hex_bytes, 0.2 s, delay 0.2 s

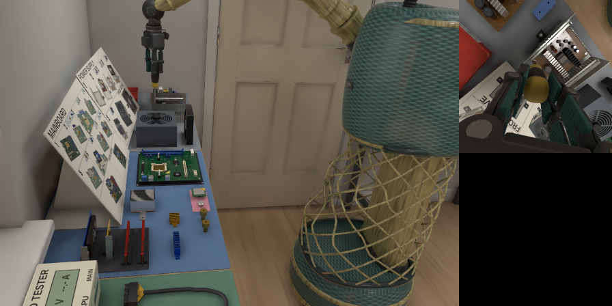R -282 436 1599, 1 100 0, 64 0 -77, 28. Base. Camera 638, 3 45 89, 100 -7 0

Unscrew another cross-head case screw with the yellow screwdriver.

8007FB803800800800FFF800800800
